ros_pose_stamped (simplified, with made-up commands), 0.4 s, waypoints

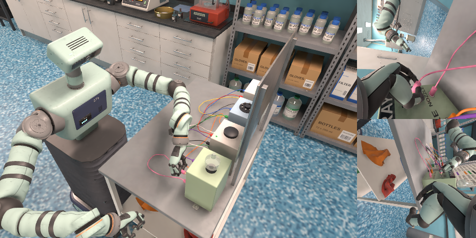R 615 -270 58, 50 0 -86, -1 100 0, 12, tips 15 22 90, 14 57 91, 6 36 62. L 626 -18 103, 46 1 -89, -1 100 0, 3, tips 13 -28 90, 16 -48 91, 5 -38 53. Base. Camera 881 -459 864, -39 62 -68, 84 54 1
right_pose: {position: {x: 0.6151, y: -0.2698, z: 0.0582}, orientation: {x: -0.003, y: 0.965, z: 0.000, w: 0.261}}
right_gripper: {position: 0.0121}
right_thumb: {thumb_x: 0.0146, thumb_y: 0.0219, thumb_z: 0.0904}
right_index: {index_x: 0.0143, index_y: 0.0569, index_z: 0.0914}
right_middle: {middle_x: 0.0056, middle_y: 0.0364, middle_z: 0.0622}
left_pose: {position: {x: 0.6264, y: -0.0181, z: 0.1031}, orientation: {x: -0.003, y: 0.971, z: 0.003, w: 0.238}}
left_gripper: {position: 0.0027}
left_thumb: {thumb_x: 0.0131, thumb_y: -0.0279, thumb_z: 0.0905}
left_index: {index_x: 0.0159, index_y: -0.0484, index_z: 0.0915}
left_middle: {middle_x: 0.0052, middle_y: -0.0381, middle_z: 0.0525}
base: {forward: 0.0000, left: 0.0000, turn_left: 0.000}

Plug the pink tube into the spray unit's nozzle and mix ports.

right_pose: {position: {x: 0.6153, y: -0.2693, z: 0.0582}, orientation: {x: -0.003, y: 0.965, z: 0.000, w: 0.261}}
right_gripper: {position: 0.0118}
right_thumb: {thumb_x: 0.0148, thumb_y: 0.0219, thumb_z: 0.0905}
right_index: {index_x: 0.0138, index_y: 0.0567, index_z: 0.0913}
right_middle: {middle_x: 0.0056, middle_y: 0.0364, middle_z: 0.0617}
left_pose: {position: {x: 0.6261, y: -0.0168, z: 0.1044}, orientation: {x: -0.004, y: 0.971, z: 0.003, w: 0.238}}
left_gripper: {position: 0.0000}
left_thumb: {thumb_x: 0.0159, thumb_y: -0.0323, thumb_z: 0.0889}
left_index: {index_x: 0.0159, index_y: -0.0428, index_z: 0.0888}
left_middle: {middle_x: 0.0052, middle_y: -0.0381, middle_z: 0.0524}
